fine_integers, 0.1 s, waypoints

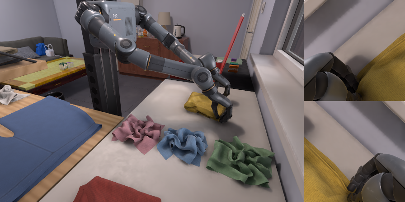R 773 -136 776, 1 0 -100, 97 23 1, 0, tips 17 42 121, 24 58 124, 6 58 124, -13 57 121. L 730 77 777, 0 -2 -100, -100 -5 0, 1, tips 17 -40 122, 24 -58 124, 6 -57 124, -13 -56 121. Base. Camera 840 -844 1199, -46 75 -47, 85 52 0
77258,-13552,77563,19373,24596,80,0,1706,4176,12134,2450,5785,12362,560,5811,12376,-1344,5671,12091,73013,7733,77663,22681,-21523,264,136,1725,-3974,12218,2448,-5774,12386,560,-5745,12359,-1339,-5619,12099,0,0,0

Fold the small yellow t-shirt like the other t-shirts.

77265,-13625,77263,19343,24642,20,0,1874,5680,11550,2349,4885,12078,560,5427,12215,-1340,5529,12091,73031,7741,77318,22658,-21497,184,844,1647,-3509,12386,2445,-5848,12497,560,-5846,12413,-1346,-5640,12103,-2,0,6
